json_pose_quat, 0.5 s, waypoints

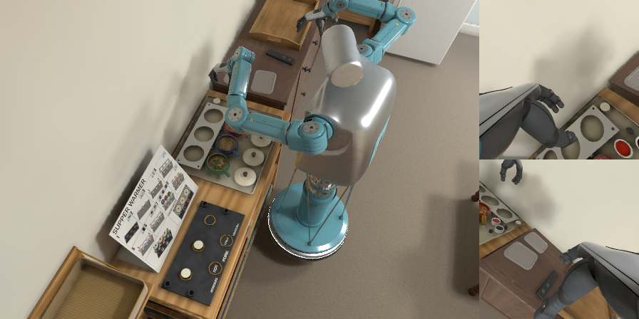R 360 -443 338, 0 0 -100, 99 17 0, 96, tips 15 -12 123, 21 106 124, 4 106 125. L 578 10 270, -1 0 -100, -99 -15 1, 51, tips 16 -14 124, 24 -80 125, 7 -80 126. Base. Camera -125 1131 1579, 26 -50 -82, -86 -51 3
{"right": {"position": [0.360, -0.443, 0.338], "rotation": [0.002, -0.646, -0.764, 0.000], "gripper": 0.096, "thumb": [0.015, -0.012, 0.123], "index": [0.021, 0.106, 0.124], "middle": [0.004, 0.106, 0.125]}, "left": {"position": [0.578, 0.010, 0.270], "rotation": [0.002, 0.759, -0.651, -0.005], "gripper": 0.051, "thumb": [0.016, -0.014, 0.124], "index": [0.024, -0.080, 0.125], "middle": [0.007, -0.080, 0.126]}, "base": [0.000, 0.000, 0.000]}

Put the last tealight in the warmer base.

{"right": {"rotation": [0.002, -0.645, -0.764, -0.001]}, "left": {"position": [0.616, -0.078, 0.298], "rotation": [0.000, 0.713, -0.701, 0.001]}}
